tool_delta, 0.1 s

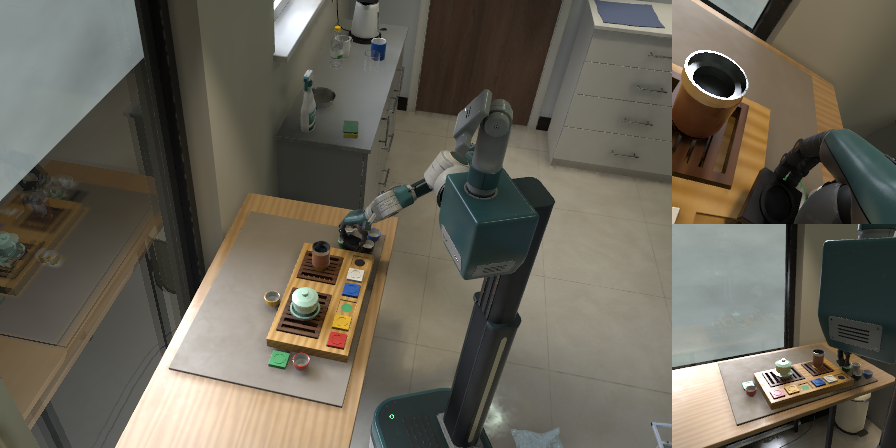R 113 1426 1559, 0 100 2, -86 -1 52, 46, tips 15 16 124, 24 77 125, 7 77 125, -10 43 56, -22 42 51. Base. Camera 1538, 3 66 75, 100 -4 0

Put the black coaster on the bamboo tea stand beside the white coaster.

R512468510500501474485t502525495i499487498m499488497r500500500l501499500 B500500500
